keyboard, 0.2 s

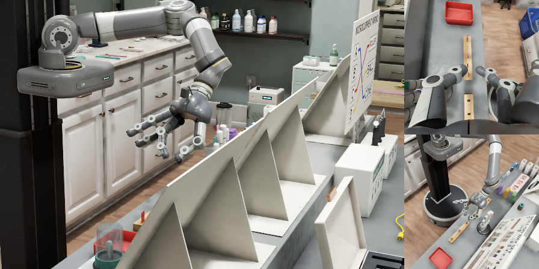R -64 533 1685, -36 76 -54, -89 -10 45, 17, tips 0 -21 175, 30 125 157, 0 19 178, -30 122 159. Camera 1536, 1 27 96, 100 -2 0

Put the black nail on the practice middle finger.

> a3 f38
